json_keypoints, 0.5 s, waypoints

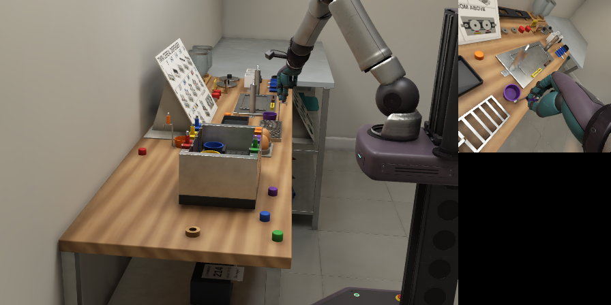R 369 -465 91, 0 0 -100, 32 -95 0, 3, tips 15 37 124, 23 54 125, 6 56 125, -10 40 65, -21 40 59. Base. Camera 375 1628 593, 8 -94 -33, -99 -10 3
{"arm": {"points": [369.1, -465.3, 211.4, 365.1, -454.5, 91.4, 372.4, -476.1, 91.3], "thumb": [15.1, 37.2, 124.0], "index": [23.5, 53.8, 125.4], "middle": [5.9, 56.3, 124.9], "ring": [-10.1, 40.5, 65.0], "little": [-21.4, 39.5, 58.6]}, "base": [0.0, 0.0, 0.000]}

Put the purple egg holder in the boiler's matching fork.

{"arm": {"points": [377.1, -456.6, 240.3, 373.5, -447.1, 120.3, 379.9, -466.1, 120.3], "thumb": [16.0, 48.7, 120.4], "index": [22.5, 48.7, 123.5], "middle": [5.9, 51.0, 122.5], "ring": [-10.0, 40.2, 59.3], "little": [-20.5, 39.5, 55.0]}, "base": [0.0, 0.1, 0.000]}
